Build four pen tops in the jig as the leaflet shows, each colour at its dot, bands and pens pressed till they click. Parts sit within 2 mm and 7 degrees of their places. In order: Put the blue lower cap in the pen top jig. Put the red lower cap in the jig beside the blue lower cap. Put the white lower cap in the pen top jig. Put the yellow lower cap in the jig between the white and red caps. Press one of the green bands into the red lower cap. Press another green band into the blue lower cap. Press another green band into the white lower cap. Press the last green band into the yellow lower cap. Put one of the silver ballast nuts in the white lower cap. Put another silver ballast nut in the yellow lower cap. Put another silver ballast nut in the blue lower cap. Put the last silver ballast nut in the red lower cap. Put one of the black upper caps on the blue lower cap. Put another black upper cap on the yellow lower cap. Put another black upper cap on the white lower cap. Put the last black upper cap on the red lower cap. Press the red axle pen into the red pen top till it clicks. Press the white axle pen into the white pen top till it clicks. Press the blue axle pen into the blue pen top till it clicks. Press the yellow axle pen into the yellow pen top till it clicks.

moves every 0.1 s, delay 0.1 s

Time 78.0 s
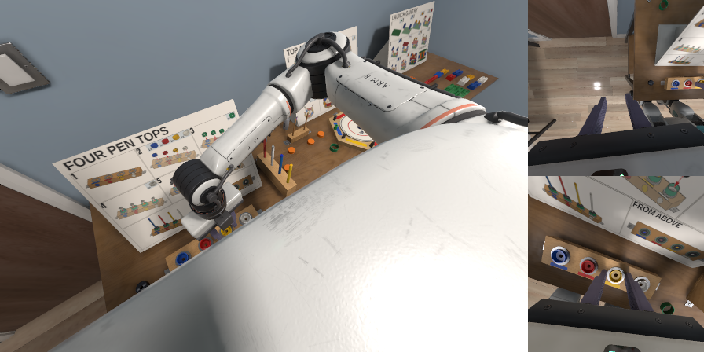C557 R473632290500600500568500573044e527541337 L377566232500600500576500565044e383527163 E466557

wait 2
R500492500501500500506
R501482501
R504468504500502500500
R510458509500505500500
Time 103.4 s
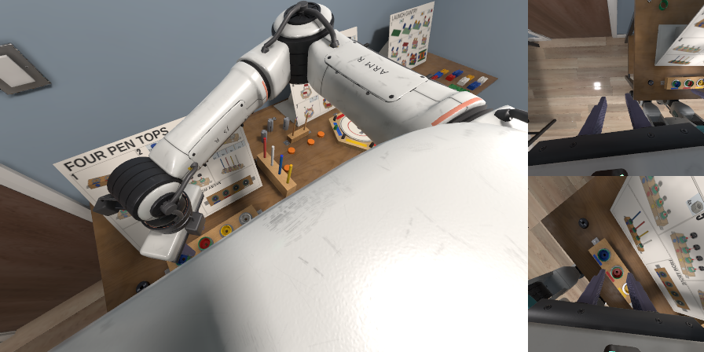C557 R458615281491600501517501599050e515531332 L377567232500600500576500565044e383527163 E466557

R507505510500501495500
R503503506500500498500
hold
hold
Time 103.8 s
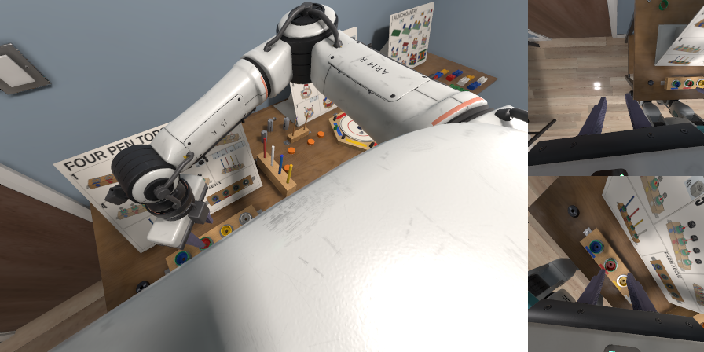C557 R462617285500600500518500598050e517531333 L377567232500600500576500565044e383527163 E466557

hold
B500500497
B500500486
B500500471
B500500457
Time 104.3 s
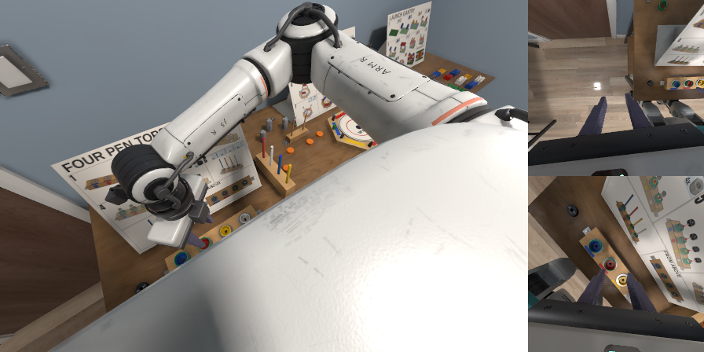C557 R462617285500600500518500598050e517531333 L377567232500600500576500565044e383527163 E466557

R501501501 L501500502 B500500446
R501501501500501500500 B500500437
L500500501 B500500431
B500500428
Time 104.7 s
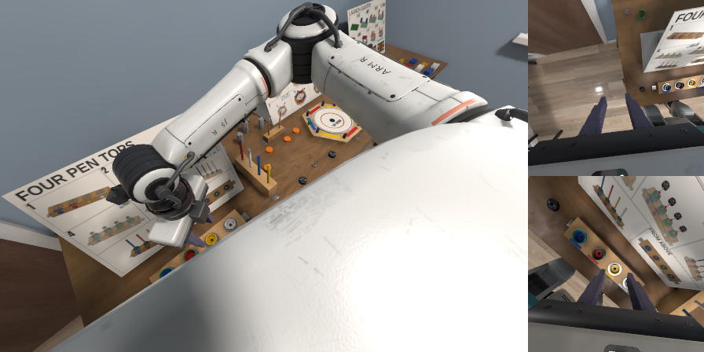C557 R462617285500600500518500598050e517531333 L377567233500600500576500565044e383527163 E466557

B500500430
B500500435
B500500443
B500500453
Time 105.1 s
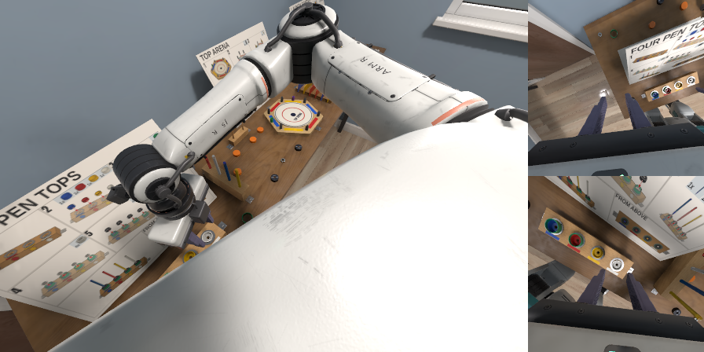C557 R462617285500600500519500598050e517531333 L377567233500600500576500565044e383527163 E466557

B500500466
R499499499 L500500499 B500500481
hold
L499500498
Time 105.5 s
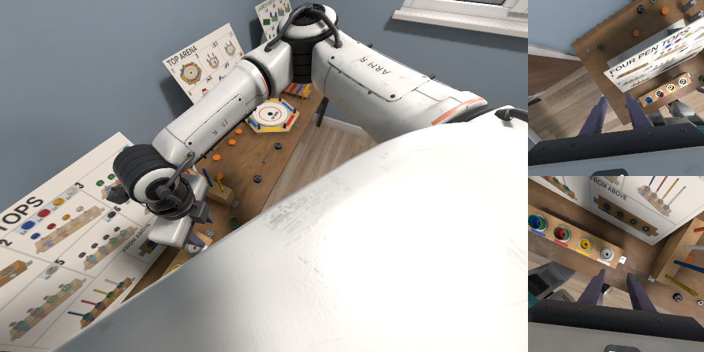C557 R462617285500600500518500598050e517531333 L377567233500600500576500565044e383527163 E466557

hold
hold
hold
E507500
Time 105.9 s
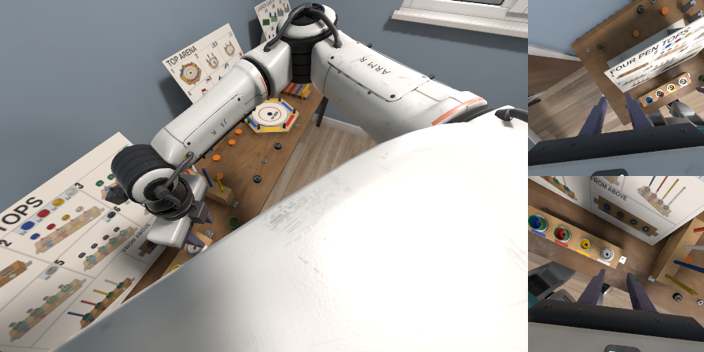C557 R462617285500600500518500598050e517531333 L377567232500600500576500565044e383527163 E466557

E528500
E560500
E593500
E616499
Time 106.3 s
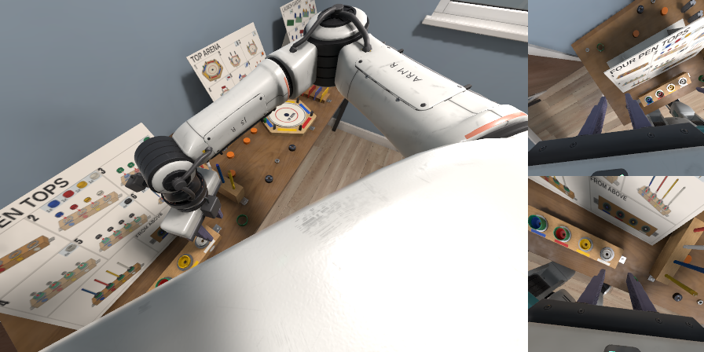C557 R473617292500600500538500592050e537531327 L379567258500600500588500548044e371527189 E478557

E625499
E617499
E594499
E559499
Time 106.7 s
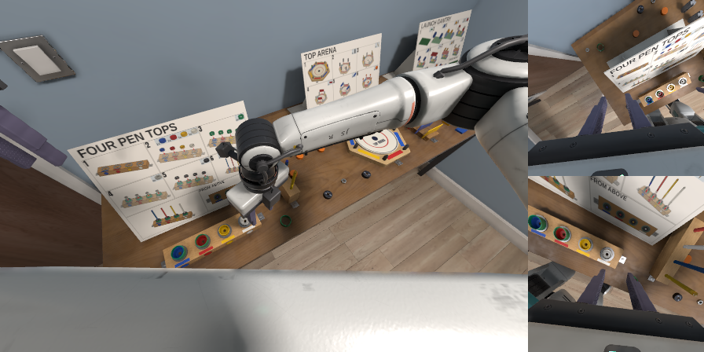C556 R501617297500600500575500566050e574531301 L402567309500600500600500504044e364528251 E504556

hold
hold
hold
hold
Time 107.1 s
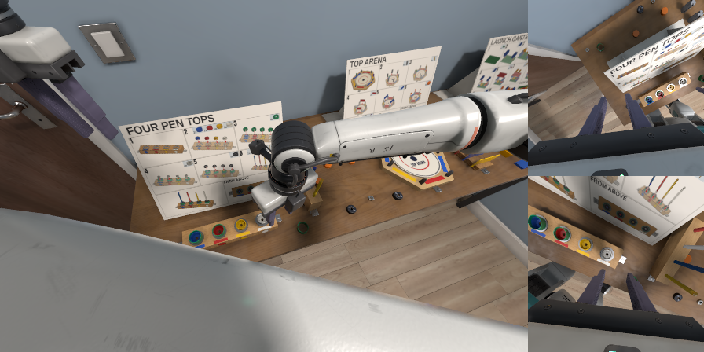C556 R511617297500600500584500554050e583531289 L414567323500600500599500489044e368528271 E512556

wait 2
R505503500500501500500
R512506499500503500500
R524510498500507500500
R533514498500511500500
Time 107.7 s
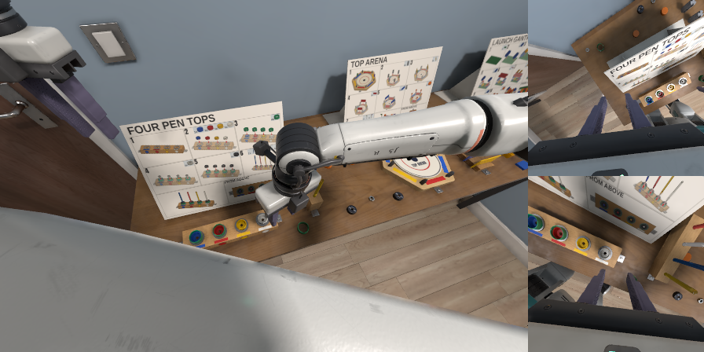C556 R513618296500600500586500552050e586532288 L415567323500600500599500489044e368528271 E513556

R536520498500514500500
R533525498500514500500
R522527499500510500500
R511526499500505500500
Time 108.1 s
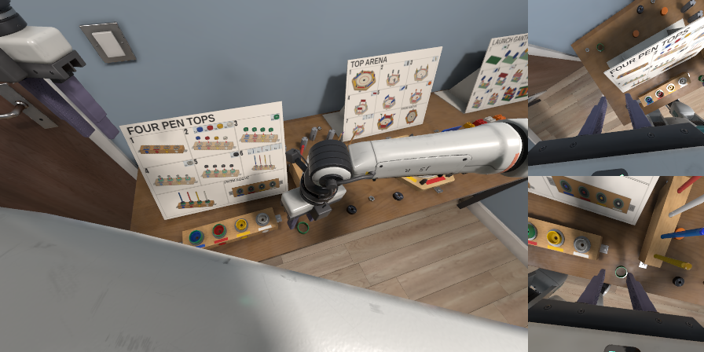C556 R528626296500600500594500535050e598536282 L415567323500600500599500489044e368528271 E513556

R505519500
R501510500500501500500
R500505500
R500503500
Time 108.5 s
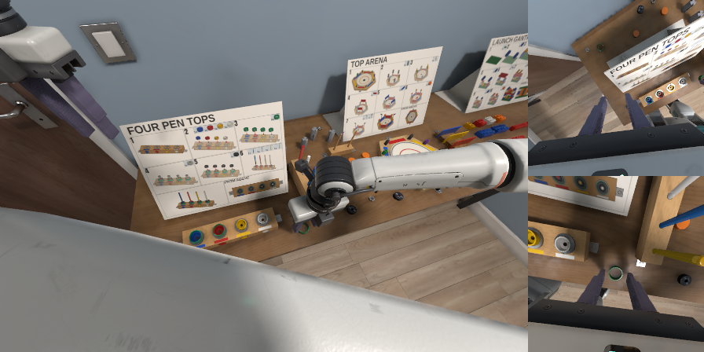C556 R531635295500600500595500530050e600541281 L415567323500600500599500489044e368528271 E513556

hold
hold
hold
R500507500
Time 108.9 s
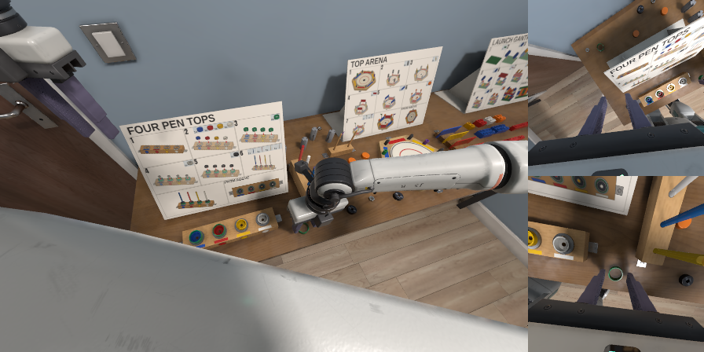C556 R531636295500600500595500530050e600541281 L415567323500600500599500489044e368528271 E513556

R500513500
R500511500
R499506500
hold
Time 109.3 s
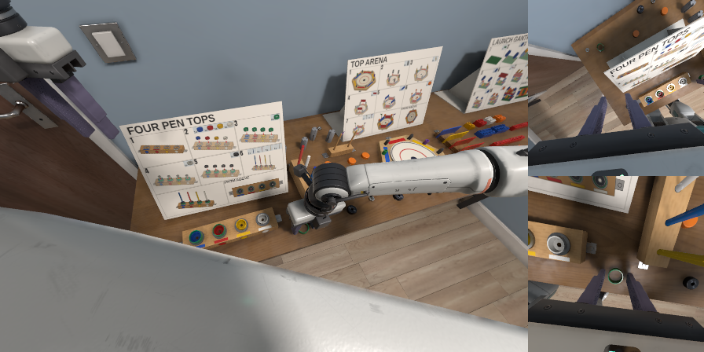C556 R531640295500600500595500530050e599544281 L415567323500600500599500489044e368528271 E513556

hold
R501500500500500500460
R501500500500500500460
R500500500500500500460
hold
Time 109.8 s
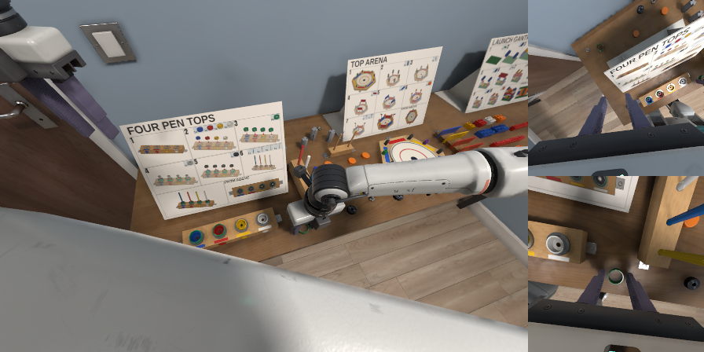C556 R531640295500600500595500530050e599544281 L415567323500600500599500489044e368528271 E513556

hold
R500500500500500499466
hold
R500500500500500500500
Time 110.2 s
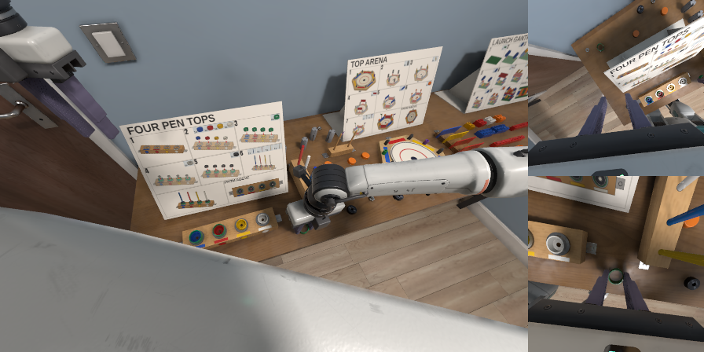C556 R531640295500600500595500530033e598544281 L415567323500600500599500489044e368528271 E513556

hold
hold
R500493500
R497484501
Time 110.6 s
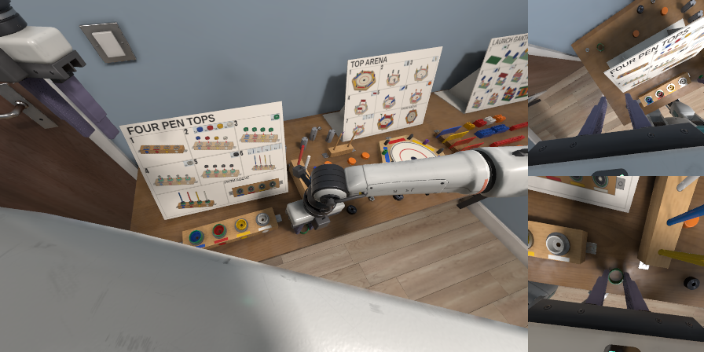C556 R531640295500600500595500530033e598544281 L415567323500600500599500489044e368528271 E513556

R487476502500503500500
R475472504500506500500
R465471506500508500500
R458474507500509500500
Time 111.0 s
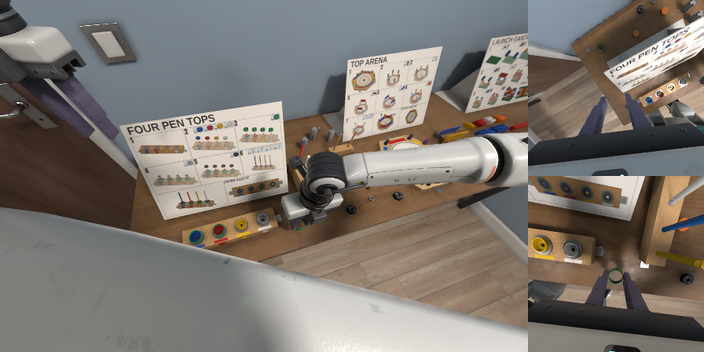C556 R525631296500600500597500526033e595539284 L415567323500600500599500489044e368528271 E513556

R455481507500510500500e459491517
R456490506500510500500e459497514
R464499505500507501500e467504509
R475506502500504501500
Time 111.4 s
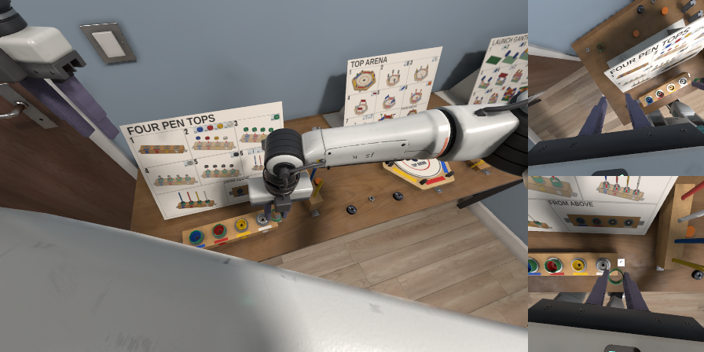C556 R506622299501600500599499511033e578537291 L415567323500600500599500489044e368528271 E513556

R487509502
R496509501
R499507500
R500504500
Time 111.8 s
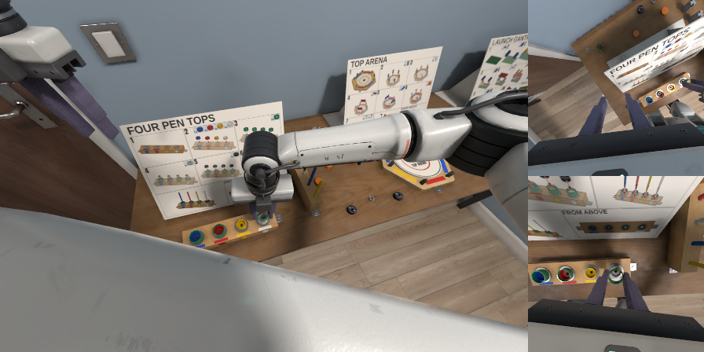C556 R499625300500600500600500508033e572539292 L415567323500600500599500489044e368528271 E513556

hold
hold
hold
R500504500
R500508499
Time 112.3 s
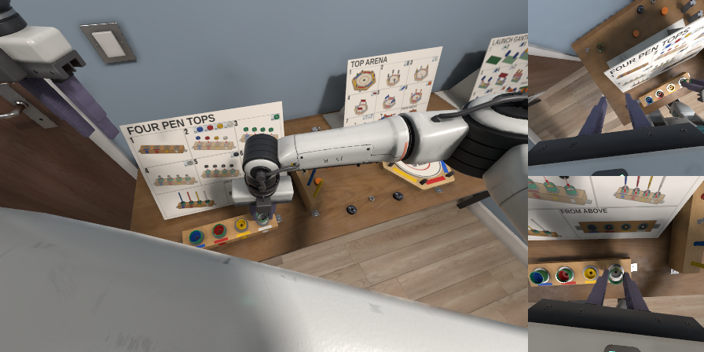C556 R499626300500600500600500508033e572540292 L415567323500600500599500489044e368528271 E513556

R500509499
R500508500
R500508500
R500509500
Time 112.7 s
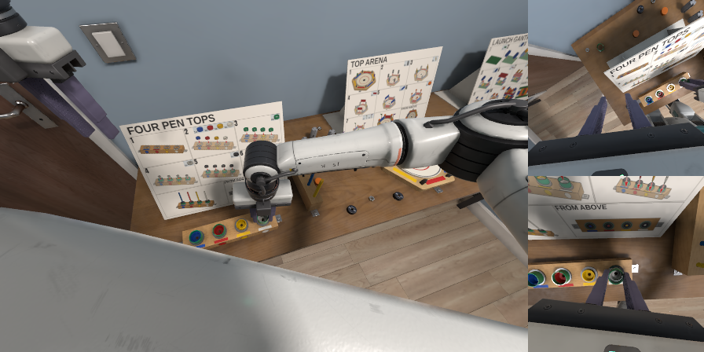C556 R499630300500600500600500508033e571542292 L415567323500600500599500489044e368528271 E513556

R500509500
R500509500
R500512500
R500513500
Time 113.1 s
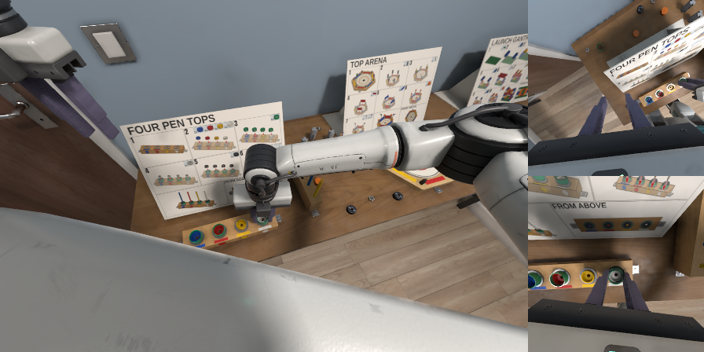C556 R499632300500600500600500508033e571543292 L415567323500600500599500489044e368528271 E513556

R500514500
hold
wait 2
R500508500
R500504500
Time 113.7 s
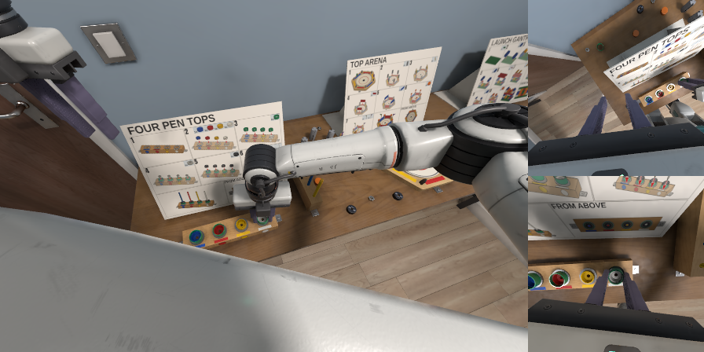C556 R499632300500600500600500507033e570543293 L414567323500600500599500489044e368528272 E513556

R500501500
R500500500500500500517
hold
hold
hold
